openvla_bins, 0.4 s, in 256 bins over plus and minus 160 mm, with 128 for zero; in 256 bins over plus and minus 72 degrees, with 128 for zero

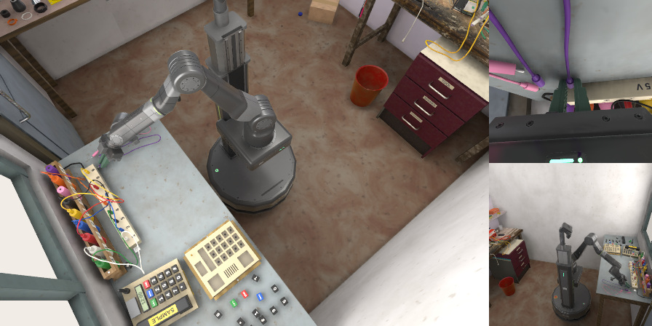R -587 1 1263, -58 65 50, 55 76 -35, 10. Base. Camera 1155, -2 -41 -91

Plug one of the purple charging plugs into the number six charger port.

136 118 111 135 117 121 0 128 128 128
